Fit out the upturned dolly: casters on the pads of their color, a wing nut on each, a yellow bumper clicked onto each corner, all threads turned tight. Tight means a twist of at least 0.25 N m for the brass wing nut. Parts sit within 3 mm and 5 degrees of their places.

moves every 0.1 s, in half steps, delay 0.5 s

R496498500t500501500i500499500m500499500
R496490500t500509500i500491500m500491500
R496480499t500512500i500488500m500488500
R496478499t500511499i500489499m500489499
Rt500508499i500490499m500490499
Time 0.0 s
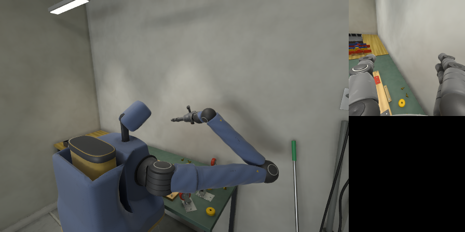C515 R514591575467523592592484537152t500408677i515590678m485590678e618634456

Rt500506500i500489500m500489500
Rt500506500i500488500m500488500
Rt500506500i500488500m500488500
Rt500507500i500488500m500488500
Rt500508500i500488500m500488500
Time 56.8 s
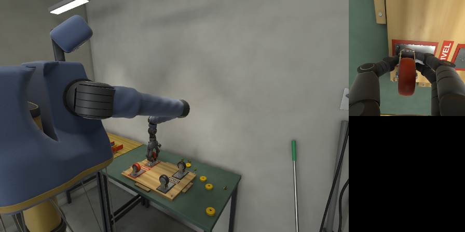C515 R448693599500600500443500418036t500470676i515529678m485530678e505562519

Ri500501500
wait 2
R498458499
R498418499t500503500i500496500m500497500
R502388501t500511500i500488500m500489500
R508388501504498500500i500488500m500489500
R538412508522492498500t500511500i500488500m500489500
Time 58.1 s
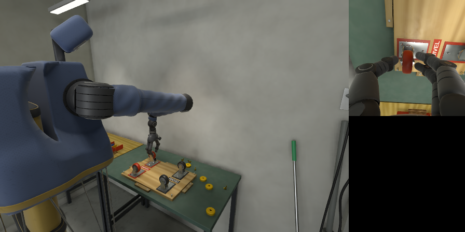C515 R450671600500600505444504417034t500471676i515527678m485528678e515547514

R596502518540478485500t500497502i500501501m500502501
R609506521521476482500t500502500i500498500m500498500
R605514528494476483500t500511496i500491497m500491497
R595528526469476484500t500499501i500501501m500501501
R577534528452478486500t500505499i500496499m500496499e444458599
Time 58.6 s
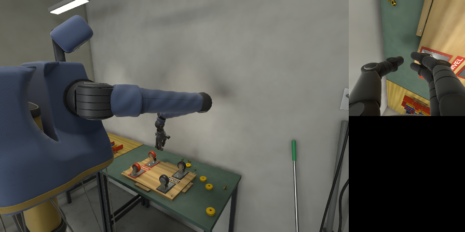C515 R471666605501587548460545420013t500482675i515517677m485518677e540549485

R562540523443482487500t500492504i500506503m500505503e422478618
R541540517446486491500e413520615
R526542510450488492500t500494502e402544609
R519546505455490494500e391542611
R511560504462490494500i500501500
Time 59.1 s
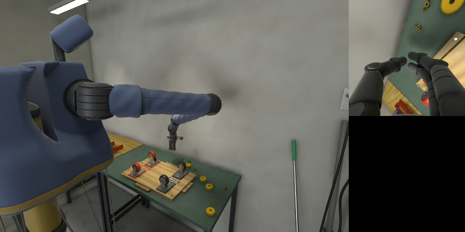C515 R497671611501588548485548413004t500487674i515513676m485514676e539543487

R507568505470492495500
R500544504482496498500
R496516500492500497500
hold
R498498495
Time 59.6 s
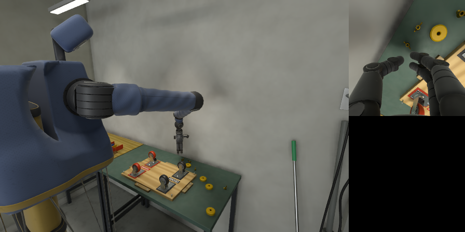C515 R508684614503600506499507400013t500481677i515517678m485517678e515550513

hold
hold
R494518500
R494536498
R495544496
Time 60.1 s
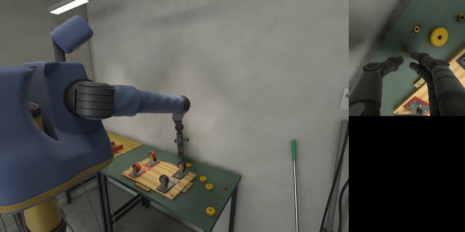C515 R508692614504600495502495400014t500481677i515517678m485517678e506555521

R498534499
R499526497
R499516497
R498506499
R496500499
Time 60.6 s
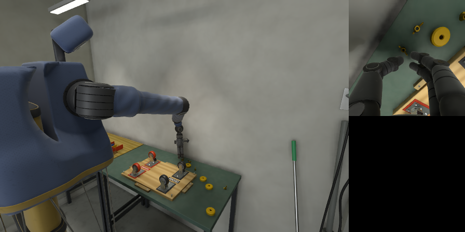C515 R508696614504600495502495400014t500481677i515517678m485517678e504558521

Rt500503500i500496500m500495500
Rt500504500i500495500
Rt500504500i500495500m500494500
Rt500504501i500495500m500494500
Rt500504501i500495500m500494500
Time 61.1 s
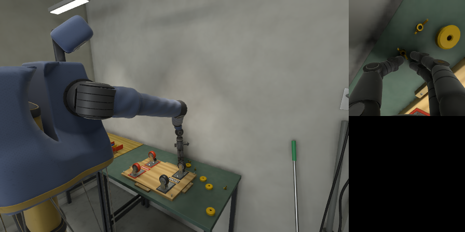C515 R509703614505600495502495400013t500481676i515517678m485517678e501563522

Rt500505500i500495500
Rt500501499i500499499m500499499
Rt500506498i500496498m500495498
Rt500509496i500493497m500493497
Rt500512495i500491496m500491496
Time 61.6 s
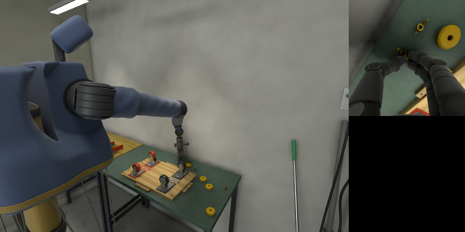C515 R508702614505600496502496400002t500486677i515511678m485510679e501563522

Ri500491496m500493497
Rt500509496
hold
hold
R497496497
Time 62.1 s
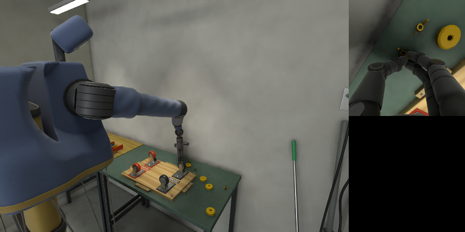C515 R508703614505600496502495400000t500491676i515508677m485504677e501563522

hold
hold
hold
R496490499
R496484499
R498474499
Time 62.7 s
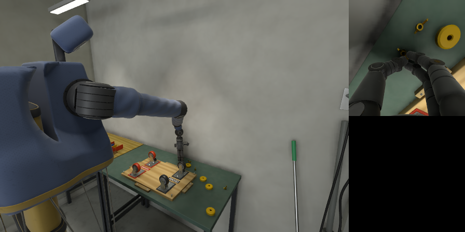C515 R508703614505600495502495400000t500492675i515508677m485503676e501563522

R499470497
R499476497
R497490497498500499500
hold
R496498500
R496492499
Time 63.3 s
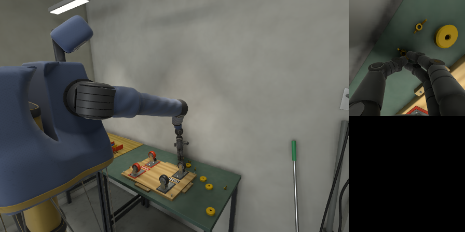C515 R508699614505600496502495400000t500492675i515508677m485503676e503560521

R495458496506498500500
R493424495515494501500
R489410490525490501500
R480422484532488501500
R477424483535488502500
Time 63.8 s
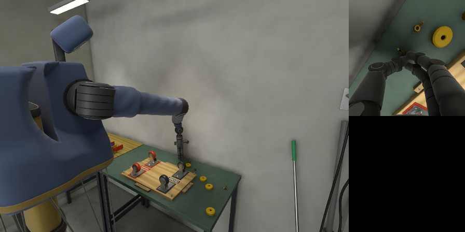C515 R508698614505600495502495400000t500492675i515508677m485503676e503559521

R464426482540484502500
R451428476545482500500e589474386
R435430468552480498500e582486381
R419438459555480497500
R403452451545480493500i500491497
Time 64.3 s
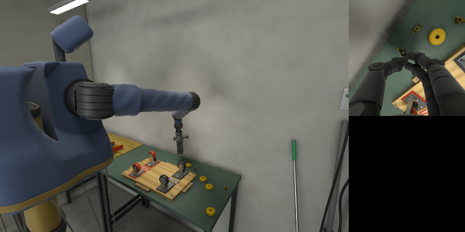C515 R506680612505599514509514401000t500492675i515508677m485503676e528544502

R391466449531480490500
R381482452515478488500t500508496i500491496
R379496451503480486500e483504528
R383506454488480485500i500491496e466486564
R390518457471482485500e441472602
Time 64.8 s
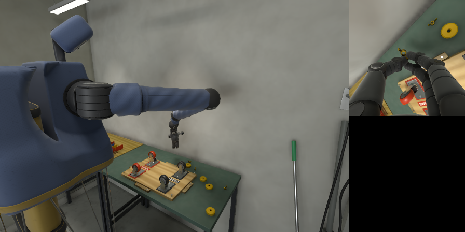C515 R491663605502584554525552418000t500492675i515508677m485503676e546541476

R399530461457482484500e422488618
R410544467451484484500e417534610
R419556470446484484500e404550610
R434578476444484486500
R447594482445486488500
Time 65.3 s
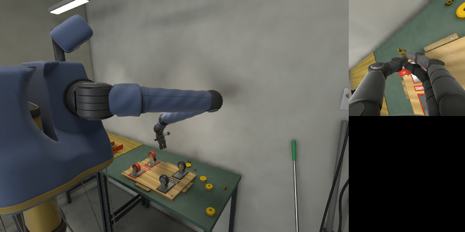C515 R462660592501582558545551427000t500491675i515507677m485503676e540540487

R462602488459490491500
R481588495476494495500
R493554495488496498500
hold
R498498499
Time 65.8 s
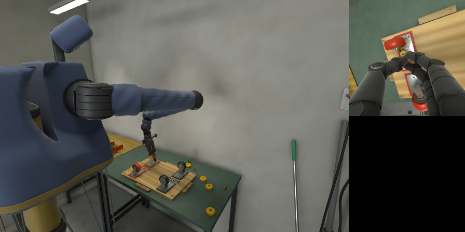C515 R442676583506598518561511422000t500491675i515507677m485503676e515549515

hold
hold
hold
R497498501
R497498501
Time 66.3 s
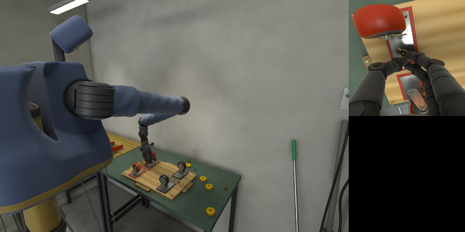C515 R438692581509600502565496424000t500491675i515507677m485503676e506557520

hold
hold
R496504499
R497508497
R497512497
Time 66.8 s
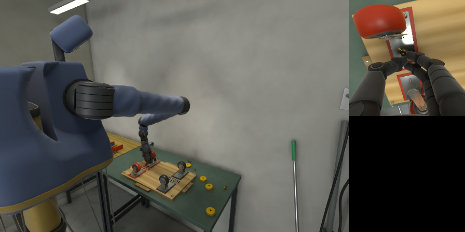C515 R438692582509600502565496424000t500491675i515507677m485503676e506557520

R499510497
R498510499
R498506499500504500500
R494502500500516500500
R491500501500530500500
R489502500500536500500
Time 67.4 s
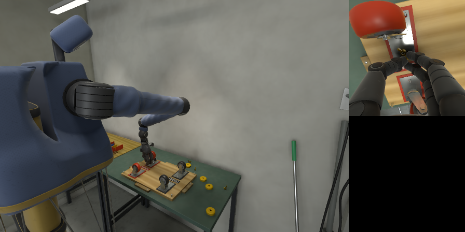C515 R438694581509600502565496424000t500491675i515507677m485503676e505558520

R489500500500532500500
R492500499500520500500
hold
hold
R494498498500502500500t500506497i500493497m500496498
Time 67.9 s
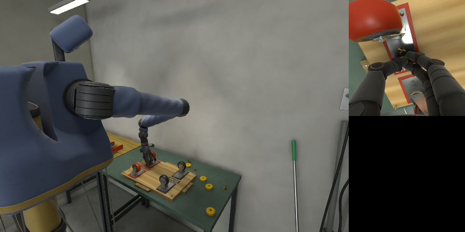C515 R438695582509600501553496415000t500491675i515507677m485503676e504561520

R494498498500504500500t500502499i500498499m500499499
R494496498500502500500t500499500i500501500m500501500
R494496498500496500500t500498500i500502500m500502500
R497498497501490498500t500497500i500503500m500503500
R499500497501486496500t500496500i500504500m500505500
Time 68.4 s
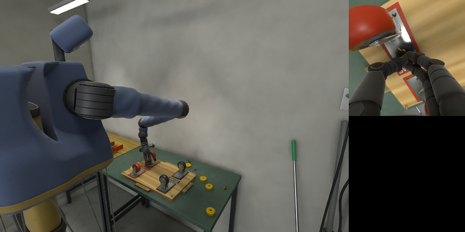C515 R437695582509600500542496409000t500491675i515507677m485503676e504563520

R500500500500478494500t500486500i500514500m500516501
R501498503501470492500t500484501i500517501m500520502
R501496503500464487500
R503494503501460485500m500510501
R503494503502460488500i500503500
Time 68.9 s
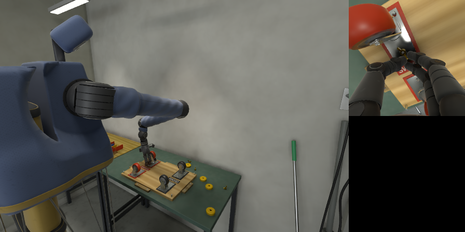C515 R437695581510600501545496411000t500488676i515509677m485505676e504562520

R505494504502466490500
R506494500501474492500
R504496500500482494500
hold
hold
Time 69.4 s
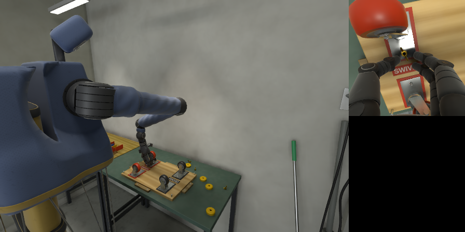C515 R438695582518598506569492428032t500472677i515526678m485526678e500557524

hold
R511496517
R527496531
R542498524e514490492
R547498500500498500500
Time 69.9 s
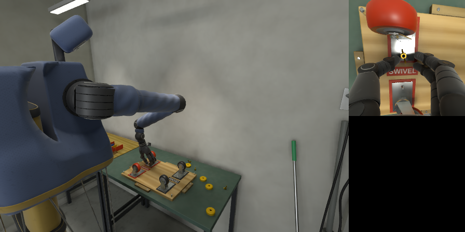C515 R440694583522597510580488441033t500471677i515527678m485527678e499554525

R539498474
R523498455
R498498448
R474500454t500503499
R452500474
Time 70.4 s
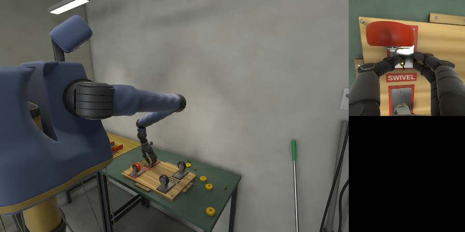C515 R446694587522597510580488441035t500470677i515527678m485527678e502552524

R442502496
R450500524
R470498542
R497498548t500497501
R522498544t500496501
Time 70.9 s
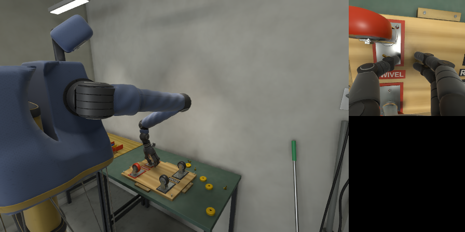C515 R448694577521597511580489441033t500472676i515527678m485527678e506552521

R542498524
R549498499t500498501
R542498473
R525498456
R498498448t500503500
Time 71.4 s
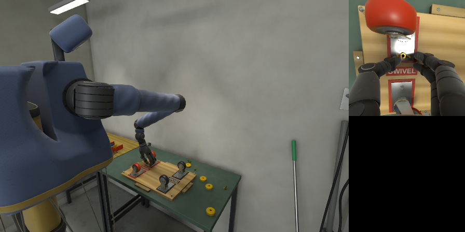C515 R441695585521597510580488442032t500473676i515527678m485527678e499553525

R472498454t500504499
R450500473t500504499
R442502496
R449500524
R467500543t500498500
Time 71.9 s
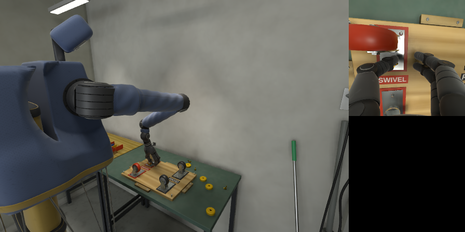C515 R451695582521597510580489441037t500467678i515527678m485527678e507552520

R496498550t500497500
R522498544
R542498524t500497501
R549498499e528492483
R542498473e534490478
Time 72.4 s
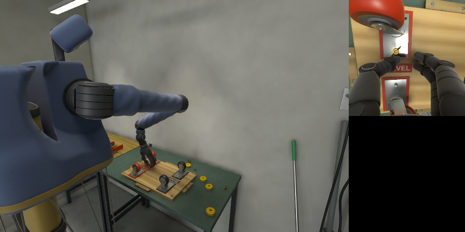C515 R441695580521597510580488442031t500474676i515527678m485527678e500554525

R525498456
R498500448
R472500454t500503499
R451500471t500503499
R443502494
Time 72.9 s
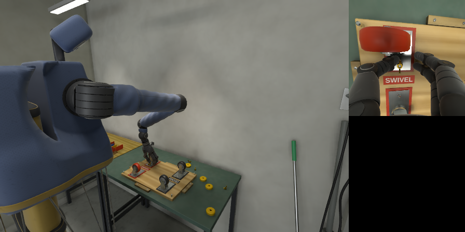C515 R449695586521597510580488442036t500469677i515527678m485527678e504552522

R451502522
R467500543
R496498550t500497501
R520498544
R540498523t500496501
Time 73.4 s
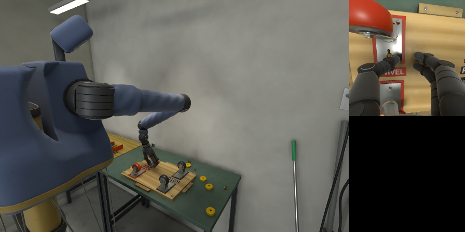C515 R445695577521597510580489441032t500473676i515527678m485527678e504553522

R547498500
R540500483
R525502479t500502500
R511500483t500503500
Rt500506499
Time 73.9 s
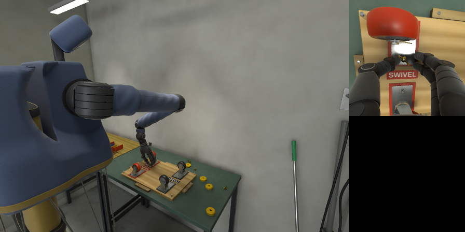C515 R443695587521597510581488442033t500472676i515527678m485527678e500553525

Rt500506499
Rt500506499
Rt500506499
R498500489
R495500468t500505499
